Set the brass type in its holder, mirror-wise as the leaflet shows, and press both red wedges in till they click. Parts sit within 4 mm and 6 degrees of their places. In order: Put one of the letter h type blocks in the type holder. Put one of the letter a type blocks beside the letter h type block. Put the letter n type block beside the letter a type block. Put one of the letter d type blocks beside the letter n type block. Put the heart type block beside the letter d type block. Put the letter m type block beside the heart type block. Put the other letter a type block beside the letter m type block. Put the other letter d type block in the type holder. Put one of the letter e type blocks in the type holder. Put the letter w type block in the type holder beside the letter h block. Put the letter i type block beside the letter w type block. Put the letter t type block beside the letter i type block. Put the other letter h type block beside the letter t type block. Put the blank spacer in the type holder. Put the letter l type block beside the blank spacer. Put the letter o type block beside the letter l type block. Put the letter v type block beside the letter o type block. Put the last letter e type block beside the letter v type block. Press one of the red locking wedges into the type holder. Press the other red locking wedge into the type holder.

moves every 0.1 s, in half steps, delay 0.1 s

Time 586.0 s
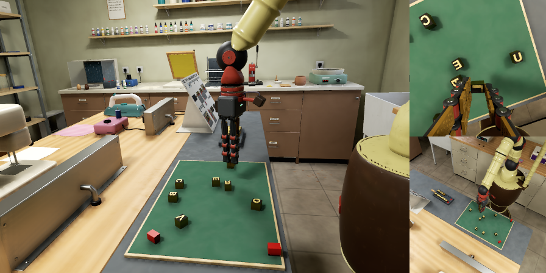C519 R519576437501600500557499582023e586429415

R522496640506558496500
R522498640507556494500
R522496640507554494500
R522496640507552494500
R522496640506552491500
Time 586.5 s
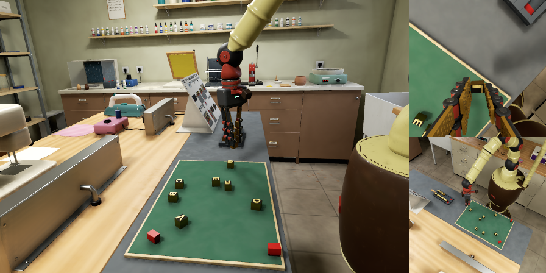C519 R524576470505600501587495548023e584433428

R522500640506550491500
R522504640506550491500
R522508638504548489500
R521510636503546488500
R519512624502540490500
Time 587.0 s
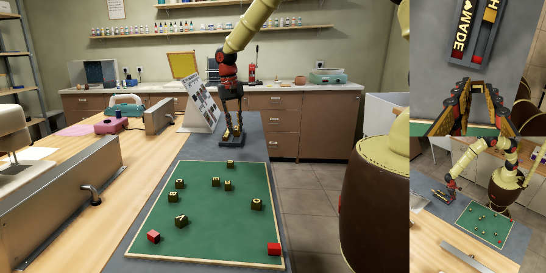C519 R530577509515599499599485501023e580446453

R516514605501534492500
R511512575503524493500
R507508546502514494500
R504502517503506497500
R501498503
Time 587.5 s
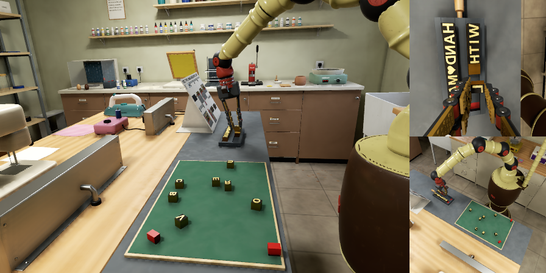C519 R533581531520598495596479479023e577457465

R499496497502500501500
hold
R501498498
R501508498
R500518496
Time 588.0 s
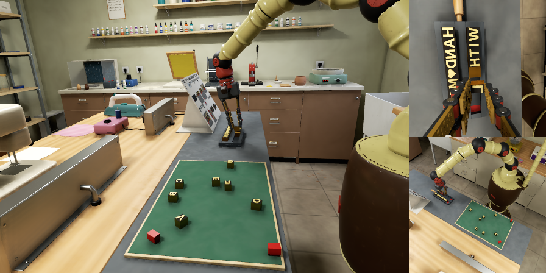C519 R533581531520598495595479478023e577458465

R500522496
R500516496
R499510497
R499506497
R499502497501500503500
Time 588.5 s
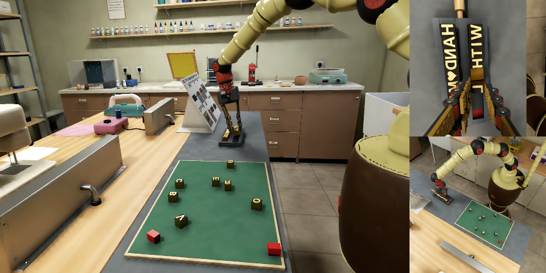C519 R533586531520598495595479478023e576460466

R498500499502500505500
R501500498503500514500
R503504497506500522500
R507506499507500526500
R509504499505500526500
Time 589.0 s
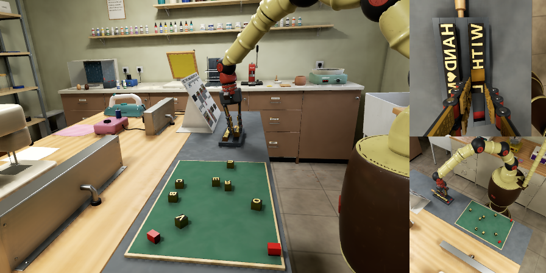C519 R533588531512599497597488478023e579458465

R506502502504500517500
R503498503
hold
R500496500500500500500
hold
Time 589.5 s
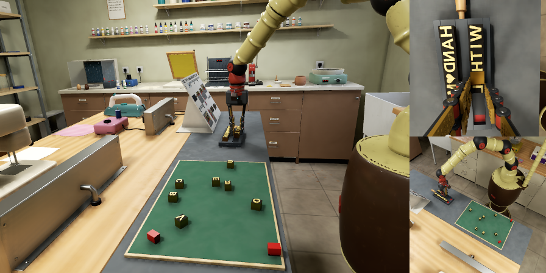C519 R534589531500600500598500478023e584454465

hold
R500498500500500500514
R500498500500500500508
hold
hold
R503496499502500501500
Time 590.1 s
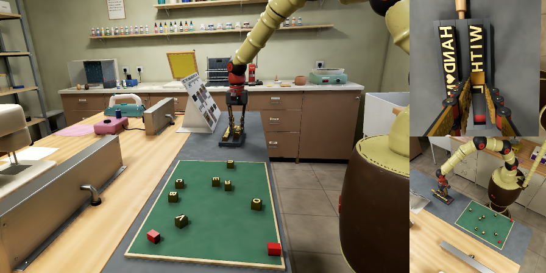C519 R534589532500600499597500478030e584455465

hold
hold
hold
hold
hold
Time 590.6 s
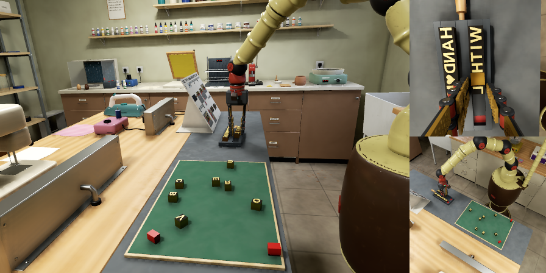C519 R534589532500600500597500478032e584454465

hold
R501496496
hold
R500496494
R500496494
hold
R501496496
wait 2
R501488498
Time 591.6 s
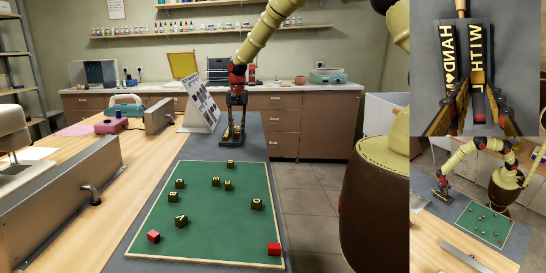C519 R534589531500600500597500478032e584454464

R501480498
R501468496
R502460494500500500504
R501456486500502500500
R502460468500504500500
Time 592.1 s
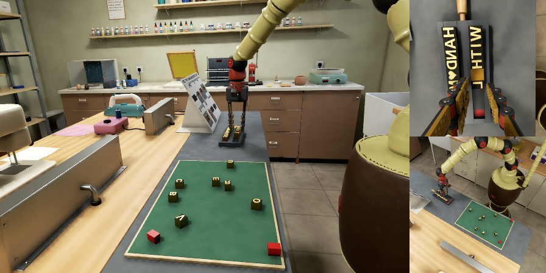C519 R534584531500600500597500478032e585451463

R500468435500508500500
R498472407500512500500
R498478381498514499500
R500486364498514499500
R499492357498514499500
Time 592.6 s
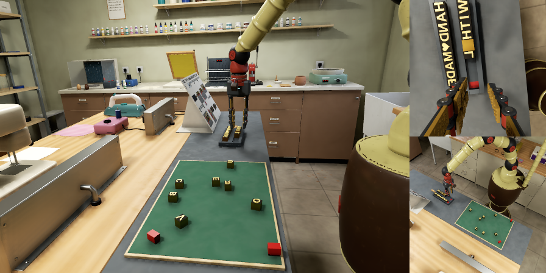C519 R534576513499600500595501470036e588440450

R499496357498514499500
R499496357498512499500
R501498358498510499500
R499498357498510499500
R499498357498508499500
